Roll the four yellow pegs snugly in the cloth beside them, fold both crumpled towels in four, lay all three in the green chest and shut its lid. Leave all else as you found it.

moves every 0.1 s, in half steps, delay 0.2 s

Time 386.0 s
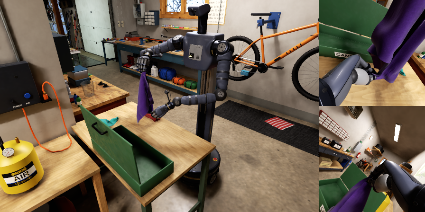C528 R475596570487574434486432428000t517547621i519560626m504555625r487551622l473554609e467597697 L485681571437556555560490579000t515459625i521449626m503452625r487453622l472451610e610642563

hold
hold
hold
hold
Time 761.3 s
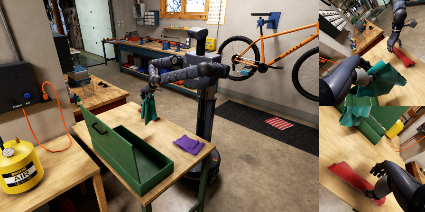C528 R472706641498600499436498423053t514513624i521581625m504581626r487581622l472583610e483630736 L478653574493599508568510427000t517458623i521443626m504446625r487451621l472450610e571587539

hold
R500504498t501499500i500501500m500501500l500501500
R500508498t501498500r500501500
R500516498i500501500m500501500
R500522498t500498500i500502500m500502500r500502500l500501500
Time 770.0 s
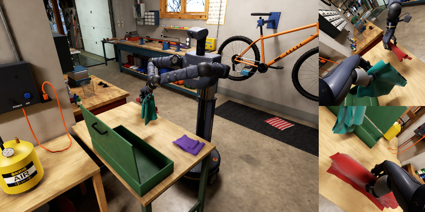C528 R467694639499600499436498423029t517525624i521570626m504569625r487567622l473566609e482625737 L477652575493599508568511427000t517458623i521443626m504446625r487451621l472450610e570587539

R478470504 L487492509
R477472507 L487490507
R477470507 L487490507
R479470506 L487490507
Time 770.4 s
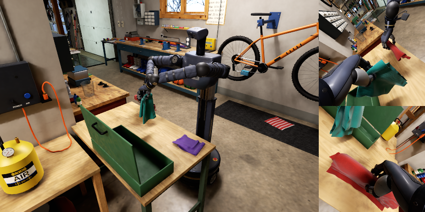C528 R461687640499600499436498423029t517525624i521570625m504569625r487567622l473566609e482620738 L474650577492599509567512427000t517458623i521443626m504446625r487451621l472450610e568588542

R479472506500502500500 L487492507
R479470506 L487492507500500502500
R479470506 L487492507
R479472506 L487490507
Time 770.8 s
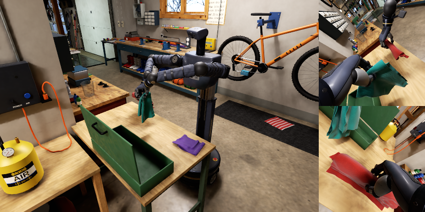C528 R457682641499600499435498424029t517525624i521570625m504569625r487567622l473566609e483616739 L471648578492599509567512427000t517458623i521443626m504446625r487451621l472450610e565588544

R479472506 L489490507
R477470507 L489492507
R476470505 L487492507
R478470504 L487492507502500500500
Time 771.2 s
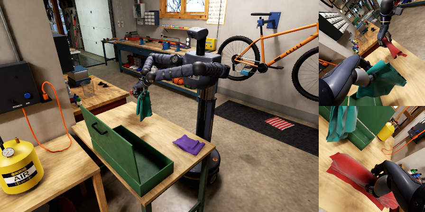C528 R452676643499600499435498424029t517525624i521570625m504569625r487567622l473566609e483613740 L468647580492599509567512427000t517458623i521443626m504446625r487451621l472450610e563588546

R479470506 L487490507
R479470506500502500500 L487492507500500502500
R479472506 L487492507
R479472506 L489492507
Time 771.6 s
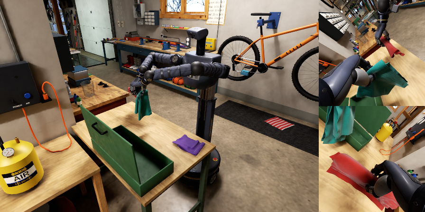C528 R447669644499600499435498424029t517525624i521570625m504569625r487567622l473566609e484612741 L465645581491599510567513427000t517458623i521443626m504446625r487451621l472450610e561588548

R479470506 L489490507
R479470506 L487490507502500500500
R478470504 L487492507
R478472504 L487492507
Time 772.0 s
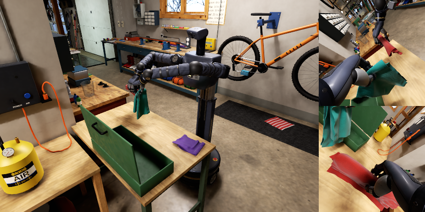C528 R442663645499600499434498424029t517525624i521570625m504569625r487567622l473566609e484611741 L462643583491599510567513427000t517458623i521443626m504446625r487451621l472450610e558589551

R479472506 L487490507500500502500e487510509
R479472506500502500500 L487490507e490518505
R481472506 L489492505
R482474504 L490494505
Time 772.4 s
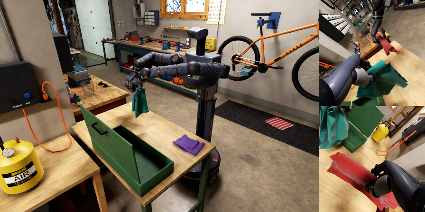C528 R437657647499600499434498425029t517525624i521570625m504569625r487567622l473566609e483611740 L459641585490599510567514427000t517458623i521443626m504446625r487451621l472450610e556591553

R488482503 L492494505
R492490503 L496496504e494510503
R496494500
hold
